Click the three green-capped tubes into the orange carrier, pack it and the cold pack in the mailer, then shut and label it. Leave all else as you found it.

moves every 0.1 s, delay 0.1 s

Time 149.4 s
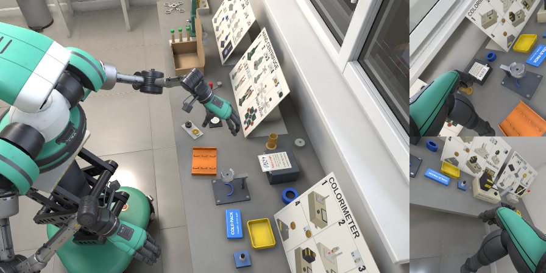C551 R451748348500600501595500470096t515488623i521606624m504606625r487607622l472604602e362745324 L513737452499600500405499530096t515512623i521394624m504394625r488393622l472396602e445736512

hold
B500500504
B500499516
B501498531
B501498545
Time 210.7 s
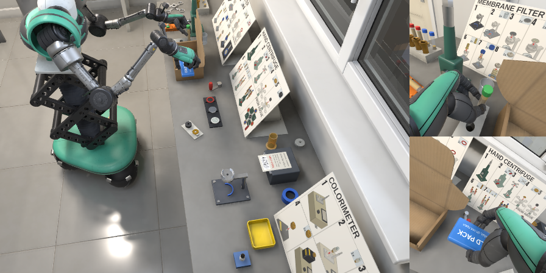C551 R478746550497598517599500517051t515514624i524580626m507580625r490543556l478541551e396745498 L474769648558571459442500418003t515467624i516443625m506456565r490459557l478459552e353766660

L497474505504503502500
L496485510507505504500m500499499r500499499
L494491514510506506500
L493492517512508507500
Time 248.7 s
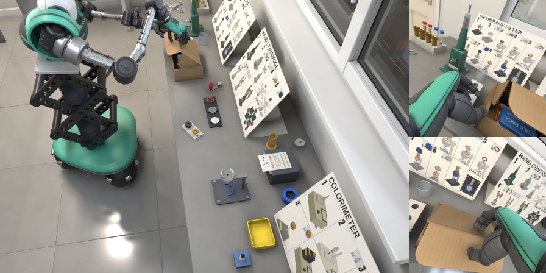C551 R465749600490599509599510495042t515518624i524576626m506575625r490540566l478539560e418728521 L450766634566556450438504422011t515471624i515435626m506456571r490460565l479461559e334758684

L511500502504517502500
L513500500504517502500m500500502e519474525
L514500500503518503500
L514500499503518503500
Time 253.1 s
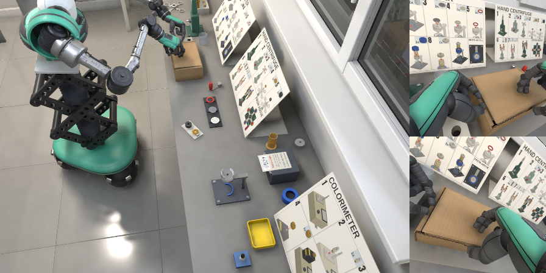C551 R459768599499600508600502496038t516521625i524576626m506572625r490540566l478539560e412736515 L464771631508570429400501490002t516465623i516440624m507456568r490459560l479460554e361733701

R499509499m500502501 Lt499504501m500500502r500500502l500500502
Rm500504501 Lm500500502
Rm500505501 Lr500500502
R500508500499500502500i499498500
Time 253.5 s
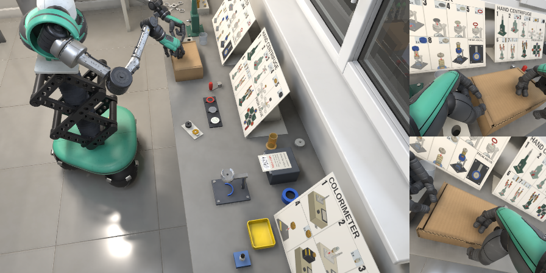C551 R459770599495599510600505496040t515519625i524577625m506571624r490540566l478539560e411737515 L463770631508570429401501490004t516467623i516439625m506456571r490459563l478460557e361733701

Rm501506501 Lm500500501l501501501
R500506499t500504500i500497500m501500501 L500503499
R500494499t500506500i500491500m500497501 L500492499501500501500
R500480499t500506500i500488500m500492501 L501480500502499500500e502490505
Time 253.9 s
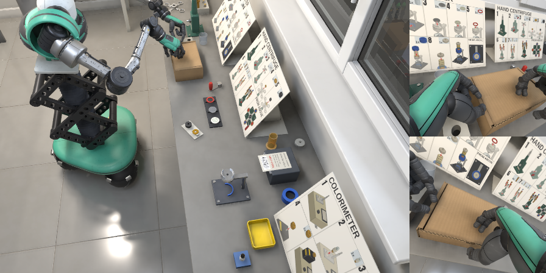C551 R459770599495599509600505496041t515519625i524577625m506573624r490540566l478539560e411737515 L463770631508570429400501490005t516467624i516439625m506456572r491459564l479461558e360733701

R500467496500497500500t500505500i500495500m500495500 L503474503505498497500t500502500i499498500m500500502r500500502l500500502
R498466491500493500500t500505500i500495500m500495500 L503477505510497495500
R498475486499488499500t500501500i500499500m500499500 L504482507513495493500
R499485482499484498500t500505498i499496499m500497499r500500499l501500499 L505485508514494491500
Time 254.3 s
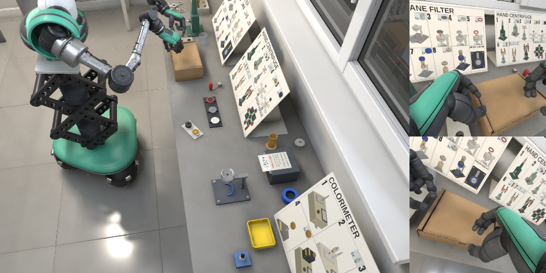C551 R459760598494599509600506499026t515525625i524567625m506567625r490540566l478539560e413733513 L464763632511574434401504488008t515470624i515437625m507456573r491460565l479461559e361729703

R499490479500482498500t500502500i500499500m500499500r500501500l501500500e492489469 L506487507514494491500
R498491478500482499500t500504500i500498500m500498500r500500499l500500499 L506487507515494491500
R498491478499482499500t500506499i500498499m500498499r500500497l500500498 L505487507515495491500
R498491479499482498500t499500500i500500501m500500501r500500501l500500501 L505488507515495491500
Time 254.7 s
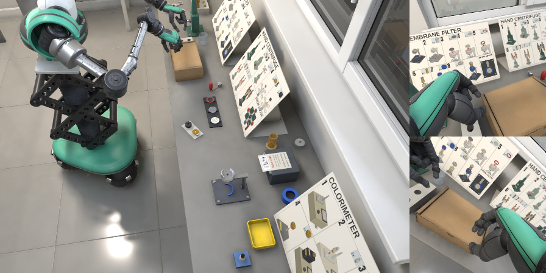C551 R458753589494600506597504526020t515529624i524564625m506564625r490540566l479539559e410729501 L467756637527585455404521482010t515471624i515436625m507456574r491459566l479461560e362729703

R498490479499482498500t500498500i500501500m500501500l500500501 L506488507515494491500
R498491478499482499500r500500502 L506488506515494491500
R499491478499482499500 L505489507515494492500
R499491478499482499500 L505489507514494492500
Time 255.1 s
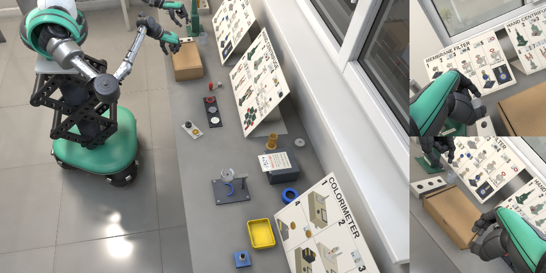C551 R457749579496600503586502551019t515530624i524564625m506564625r490540566l479539560e405724490 L470751641541588478409538481010t515471624i515436625m507456574r491459566l479461560e364730701

R498491478499482499500 L506489507514494491500
R498491478500482499500 L506489507514495491500e507500496
R498491479500482499500 L504491505512496493500e506499497
R498491480499483499500 L503494503509497495500
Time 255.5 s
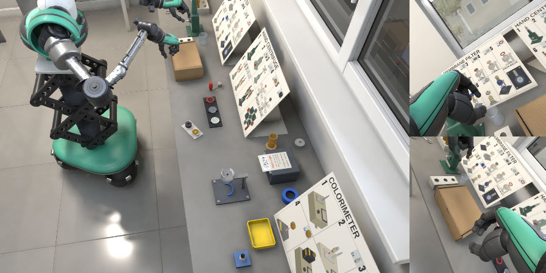C551 R457745569498600501569501572020t515529624i524564625m506564625r490540566l478539560e399720481 L473746645553585501416552484010t515471624i515436625m507456574r491459566l479461560e367731699

R498492483499486499500 L502497502505498497500
R499494487500489499500
R499497494500494499500
hold
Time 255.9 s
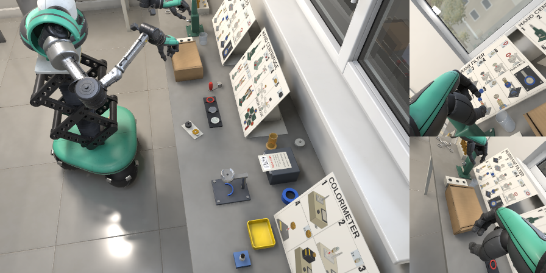C551 R456742562500600500552500585020t515529624i524564625m506564625r490540566l478539560e395717477 L474744646557582510419558486010t515471624i515436625m507456574r491459566l479461560e368731698

R500500500
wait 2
Lt500505502i500494502m499500505
Lt500515503i501486503m499497521
Lt500530501i503475502m498475542
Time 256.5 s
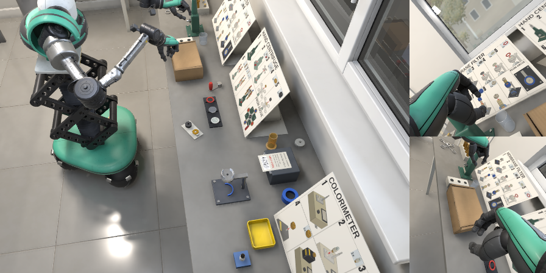C551 R456742562500600500551500586020t515529624i524564625m506564625r490540566l478539560e395717477 L474744646557582510419558486011t515472624i515435626m506456575r491459566l479461560e368731698

Lt500533498i507468498m499451545
Li506474496m500443528
Li506484497m502461509
Lt500507498m502482500
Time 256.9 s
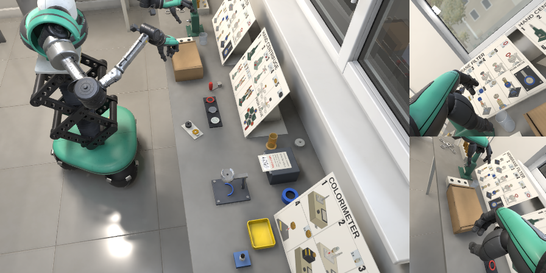C551 R456742562500600500551500586020t515529624i524564625m506564625r490540566l478539560e395717477 L474745646557582510419558486083t515505625i521401626m505413625r491459566l479461560e368731698

Lm501493500
hold
hold
B501496498
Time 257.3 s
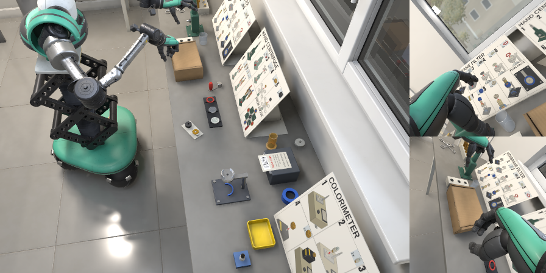C551 R456742562500600500551500586020t515529624i524564625m506564625r490540566l478539560e395717477 L474744646557582510419558486096t515512623i524394624m506394626r491459566l479461560e368731698

B504489494
L500499498 B508481490
B511472485
B514463481
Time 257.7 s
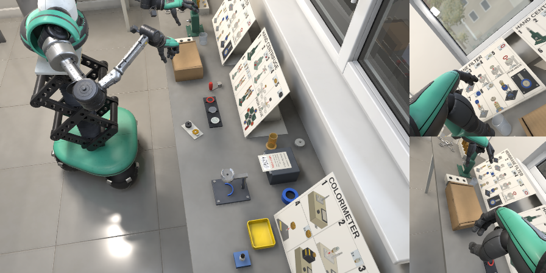C551 R458742556501600500552500585020t515529624i524564625m506564625r490540566l478539560e395717472 L477744640557582508419558487096t515512623i524394624m506393626r491459566l479461560e372731694

B517456477
B519451474
B520445471
B522441468
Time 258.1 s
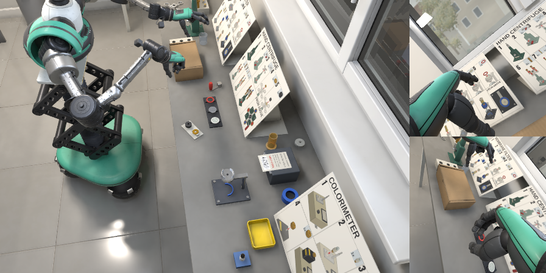C551 R466742530500600500558500582020t515529624i524564625m506564625r490540566l478539560e397717451 L491744613557582505419558493096t515512623i524394624m506393626r491459566l479461560e389731674

B523438466
B524436466
B524435466
B524436466
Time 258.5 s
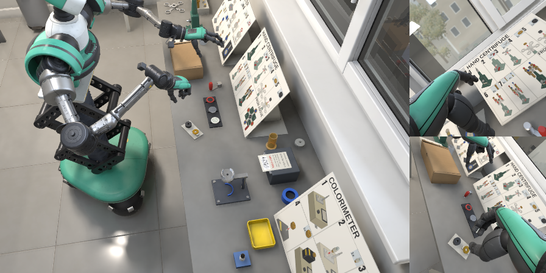C551 R472742497500600500565500576020t515529624i524564625m506564625r490540566l478539560e397717419 L505744577558582500418558500096t515512623i524394624m506393626r491459566l479461560e411731642

B523438467
B521441468
B520445471
B518451474
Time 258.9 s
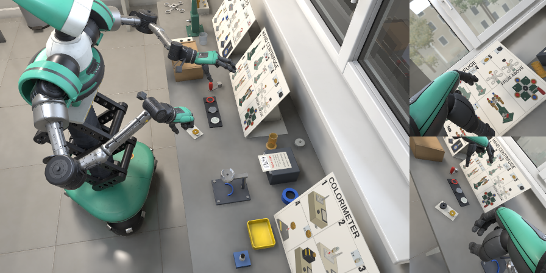C551 R477742452500600500573500568020t515529624i524564625m506564625r490540566l478539560e394717388 L518745528557582493419557510096t515512623i524394624m506393626r491459566l479461560e431731608

B516458477
B514465481
B511473485
B507481490
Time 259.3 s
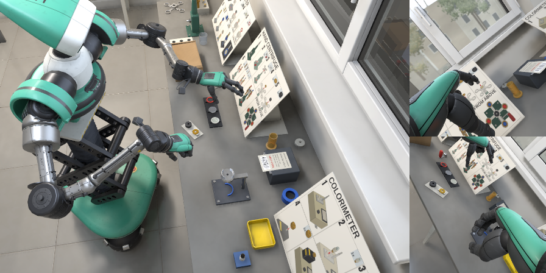C551 R477742424500600500578500563020t515529624i524564625m506564625r490540566l478539560e390717366 L523744497557582489420558515096t515512623i524394624m506393626r491459566l479461560e442731583

B504490495
hold
hold
hold
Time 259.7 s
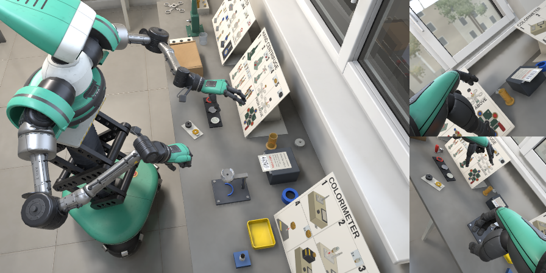C551 R477742416500600500579500561020t515529624i524564625m506564625r490540566l478539560e388717360 L524744488556582488420558517096t515512623i524394624m506393626r491459566l479461560e445731576

hold
hold
hold
hold
